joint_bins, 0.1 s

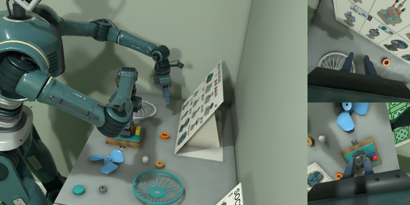R joints 62 7 -80 92 -117 96 18, 391 43 93, -1 0 -100, -88 47 1, 23. L joints 75 38 -85 77 -109 74 -138, 585 238 112, 21 0 -98, 3 -100 0, 32. Torso joints 445. Base. Camera 273 -1269 882, 15 87 -46, 99 -13 8

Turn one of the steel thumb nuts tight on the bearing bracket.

124 127 132 128 124 131 161 47 128 128 128 128 128 128 128 75 128 128 128 128
